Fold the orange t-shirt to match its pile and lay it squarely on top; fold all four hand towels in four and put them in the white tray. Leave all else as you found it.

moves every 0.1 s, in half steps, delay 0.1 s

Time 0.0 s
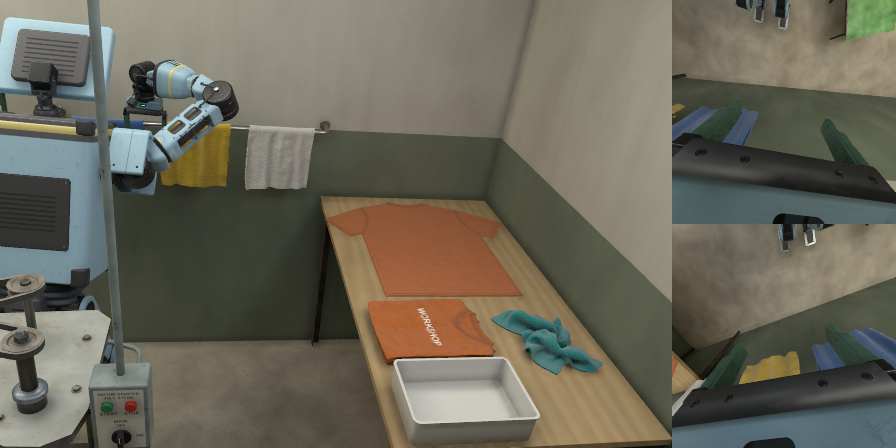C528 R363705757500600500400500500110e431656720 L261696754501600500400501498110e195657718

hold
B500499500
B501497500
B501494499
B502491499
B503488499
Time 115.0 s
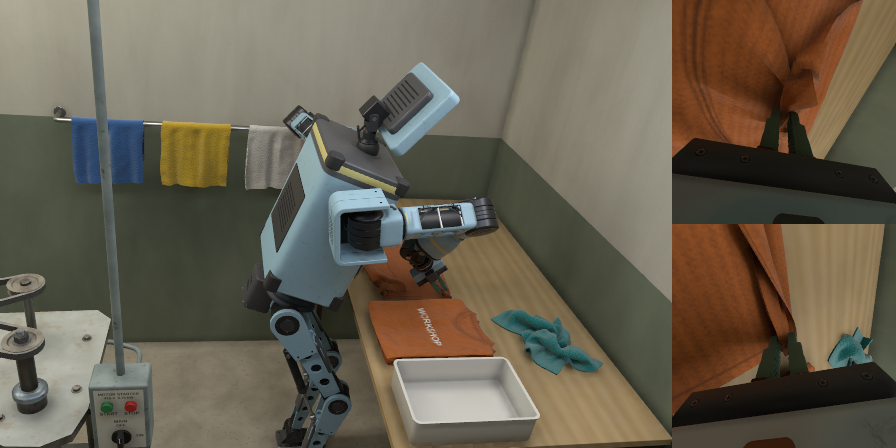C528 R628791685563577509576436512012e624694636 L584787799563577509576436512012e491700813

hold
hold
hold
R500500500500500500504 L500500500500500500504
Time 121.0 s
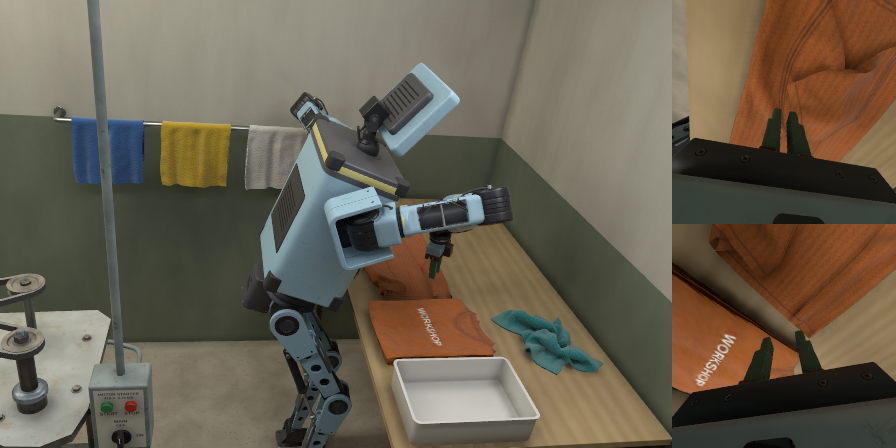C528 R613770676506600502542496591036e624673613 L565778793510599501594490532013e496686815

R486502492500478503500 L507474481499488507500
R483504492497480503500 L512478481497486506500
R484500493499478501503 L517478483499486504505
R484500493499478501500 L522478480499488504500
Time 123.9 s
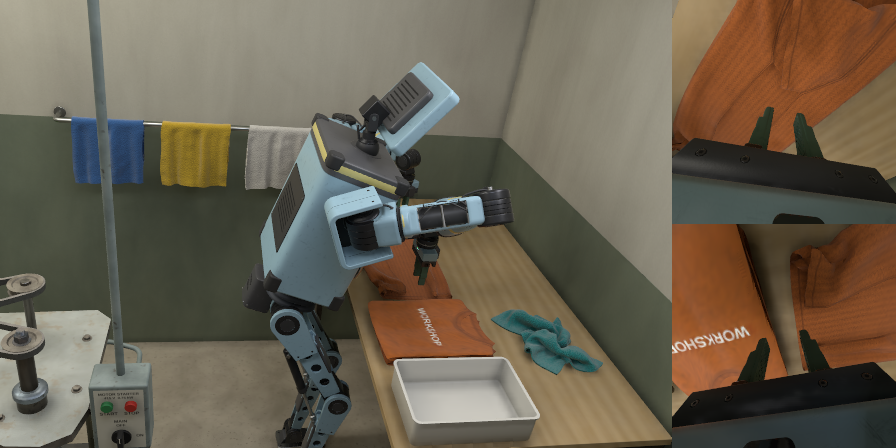C528 R601772671500600499486501599043e624674612 L592765773500600499578500563030e531704820

B495504500
R499500501 B494505500
B493506500
B493507500
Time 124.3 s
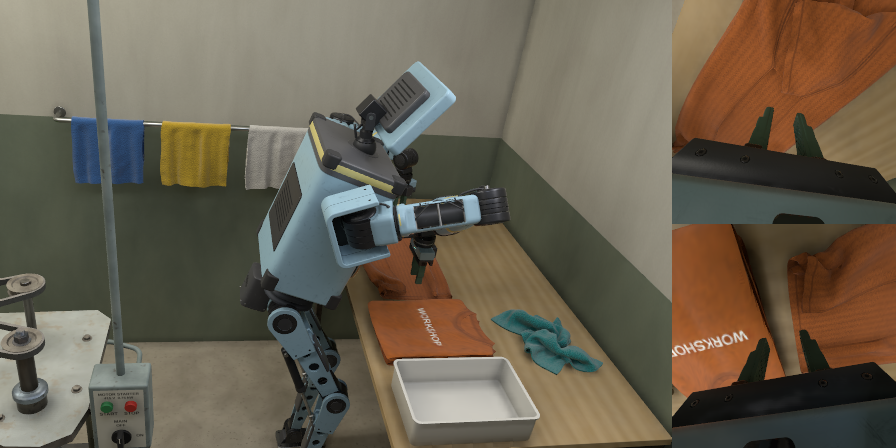C528 R598772673500600499486501599043e621674614 L589765775500600499578500563030e528704822

B493507500
B493506500
B494506500
B495505500
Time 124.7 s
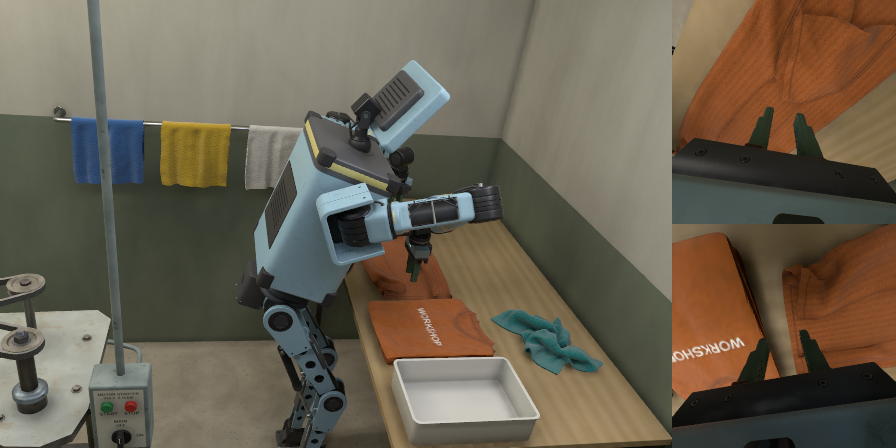C528 R595772675500600499486501599043e618674616 L586765778500600499578500563030e525704824

L500500500 B496504500
B497503500
hold
hold
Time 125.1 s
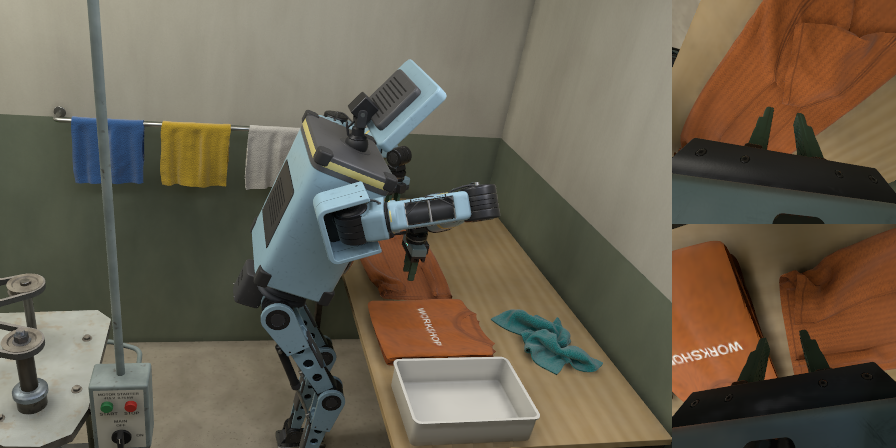C528 R593772676500600499486501599043e617674617 L584765779500600499578500563030e524704826

hold
hold
hold
hold
hold
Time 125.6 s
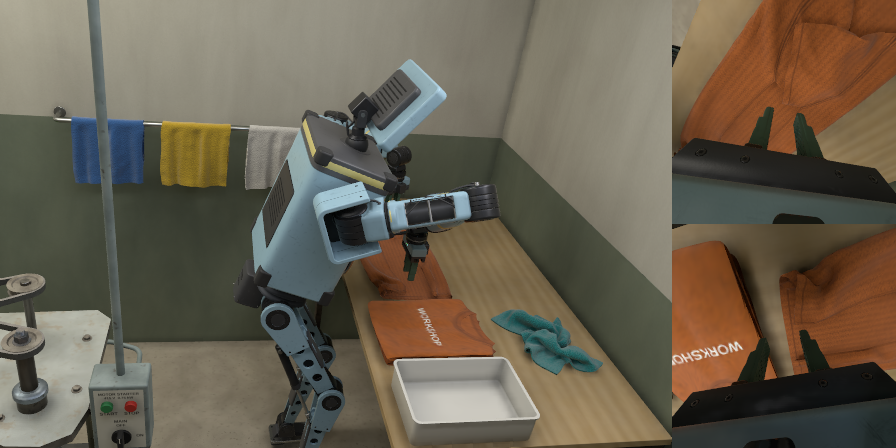C528 R593773676500600499486501599043e617674617 L584765779500600499578500563030e524704826

hold
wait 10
R499500501 L511500488500496500500
R496500501 L522500477500492500503
R496500501 L535500464500488500500
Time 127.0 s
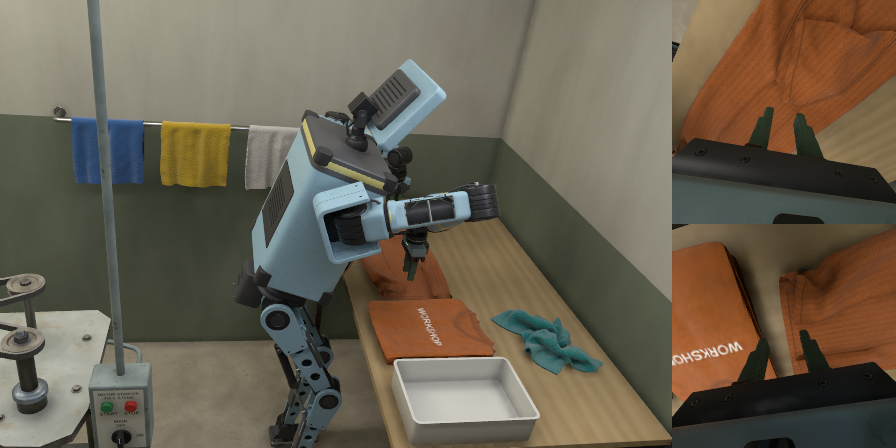C528 R593772676500600499486501599043e617674618 L587765776500600499576500565033e527705825

R494500503 L542500457500484500500
R493502504 L549500447500480500500
R490502504 L553498440500478500500
R490502504 L557500435501476501500
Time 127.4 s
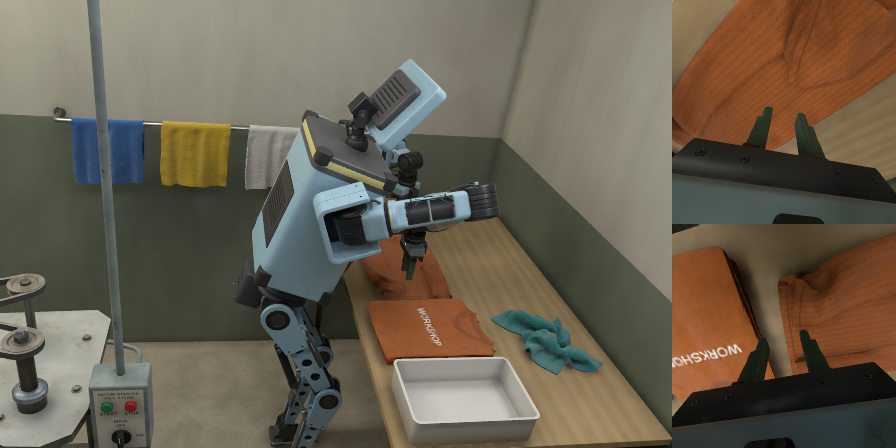C528 R591773677500600499486501599043e617675619 L597765765501600499566500575033e543712821

R492502506 L555500434500474500503
R492502506 L553502434500476500500e580518458
R492502506 L548502435500476500500e574514455
R490504504 L547502434500476500500e568514452
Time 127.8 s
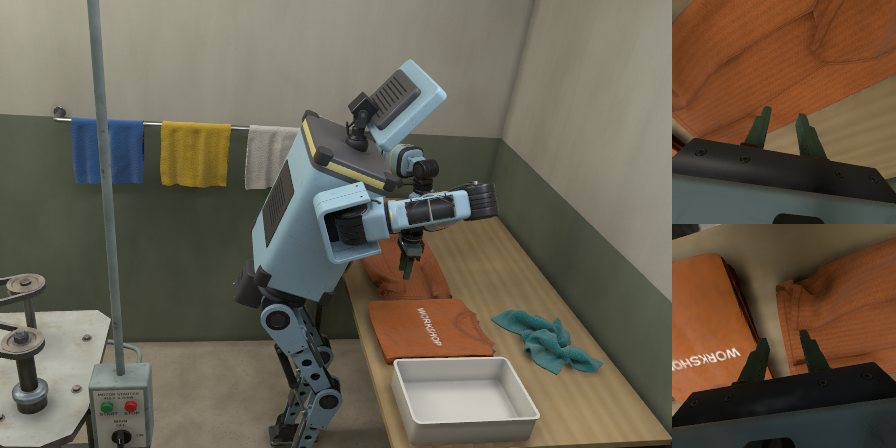C528 R589773679500600499486501599043e617675621 L609765751500600499551500586036e561716811

R490504504 L544502434500476500503
R490504504 L538502434500476500500
R492504506 L536504434500476500500
R490504507 L533504434499476499500
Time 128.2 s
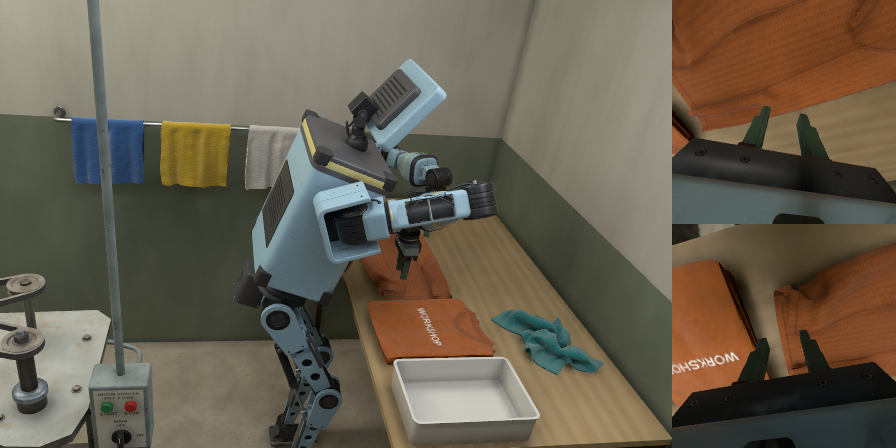C528 R588774680500600499486501599043e617676624 L617766737500600500534500594039e575720799

R490504507 L529502433499476499503
R492506506 L523504433500476500500
R492506506 L520504433500476500500
R492506506 L516508432500476500500e536506446
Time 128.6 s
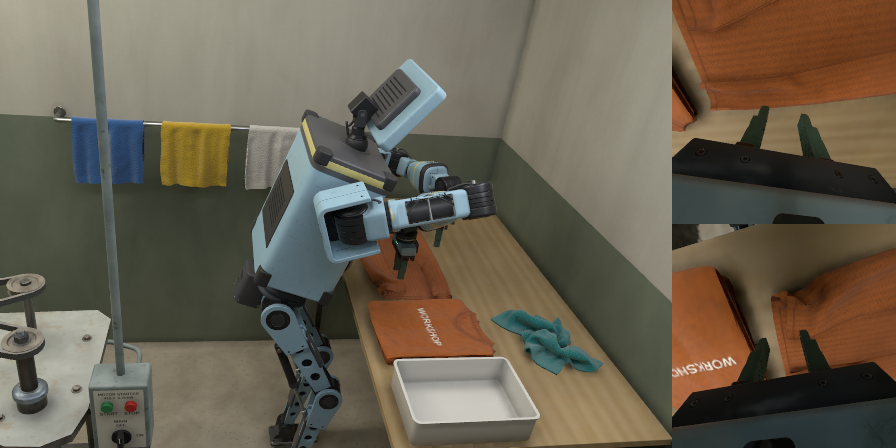C528 R586775681500600499486501599043e617677626 L623767722500600499516501599042e584722787

R490508507 L512510433500478500500
R490512507 L510520435499480499500
R490516507 L512528433499482499503
R492520509 L510538435500482500500
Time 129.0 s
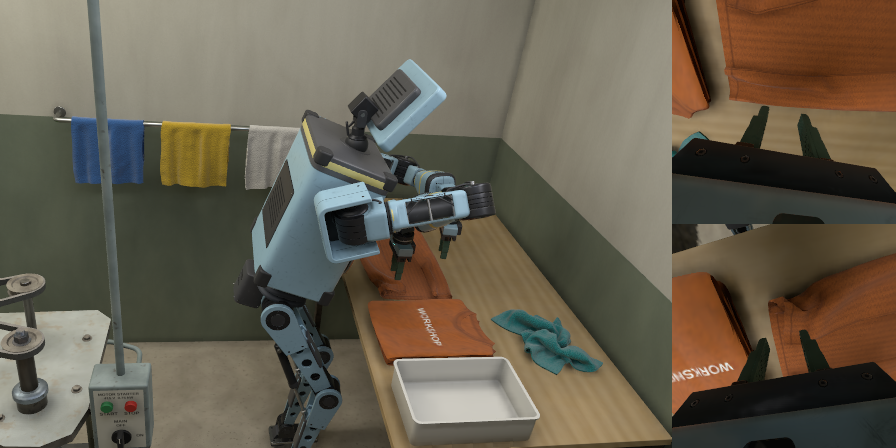C528 R583778683500600499486501599043e617679629 L625771708500600499500501600045e590725775

R493522507 L509542436500482500500
R493522504 L507540443499484499500
R493518504 L508534452499486499500
R494514506 L506530465500490500500
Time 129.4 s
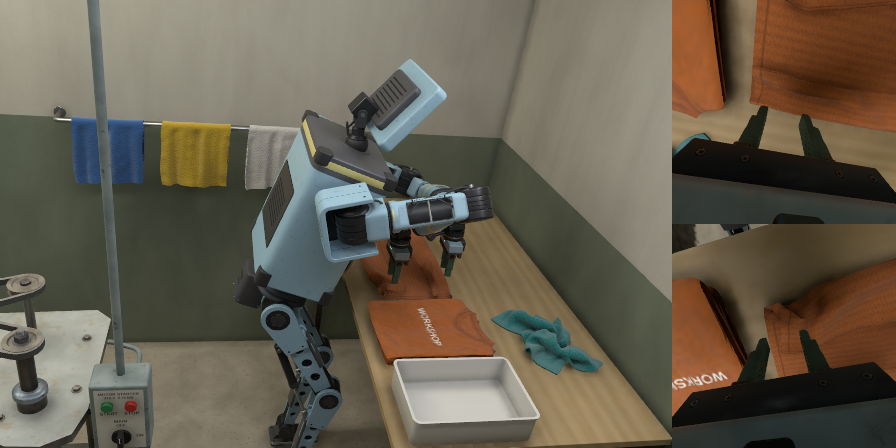C528 R582782684500600499486501599043e617683632 L627780695500600499488501599045e592730763

R496510504 L504522473500492500500
R499506501 L503512486
hold
L500500500
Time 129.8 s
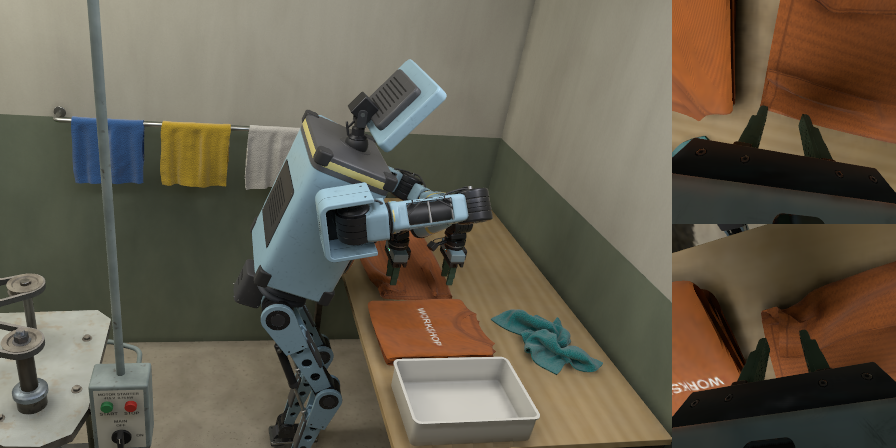C528 R582784685500600499486501599043e617685633 L628783692500600500484500599045e592732759

hold
R500502500 L500502500
R501510501e500502506 L499512499
R503520503500500500503e500508508 L496522499e497504503
R506526503 L494530500
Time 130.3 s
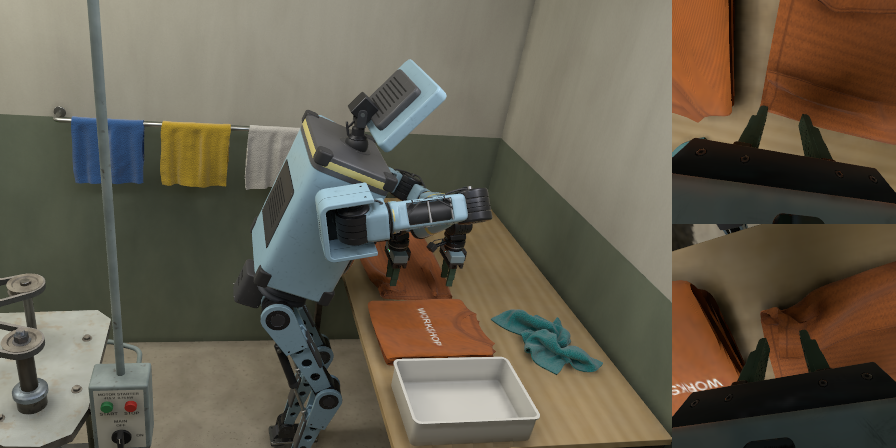C528 R582786685500600499486501599046e617686634 L627786691500600500484500599045e592733759

R507530504 L497534500
R506530503 L496536499
R504524501 L496526499
R504512501 L497514500
